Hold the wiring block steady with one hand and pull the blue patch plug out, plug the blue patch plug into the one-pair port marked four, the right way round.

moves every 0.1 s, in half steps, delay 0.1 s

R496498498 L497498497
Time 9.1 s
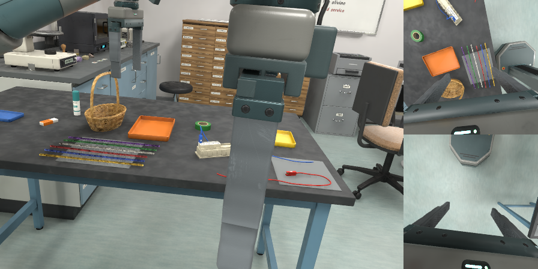C521 R513542313500600500520500598128e467481241 L449545477500600500480500402128e485469401

Le493484495
Le475452492
Le457426492
R497498497 Le447416493
L497496500e441416496
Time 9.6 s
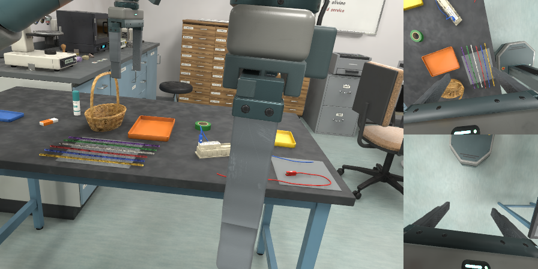C521 R513542313500600500520500598128e467481241 L449545477500600500480500402128e482462400

Le438420501
Le434424504
Le433430508
Le430434510
Le430440513
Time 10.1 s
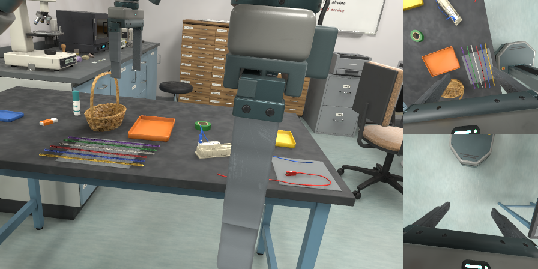C521 R513542313500600500520500598128e467481241 L449545477500600500480500402128e468444401

Le429444516
Le429450519
Le429454522
Le437464522
hold
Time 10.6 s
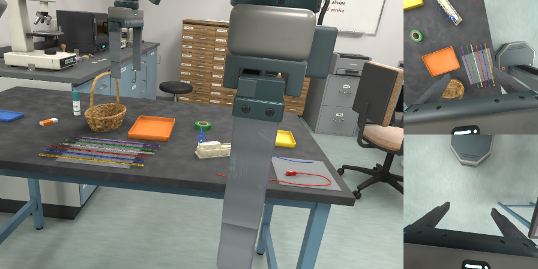C521 R513542313500600500520500598128e467481241 L449545477500600500480500402128e452432405

hold
hold
hold
hold
hold
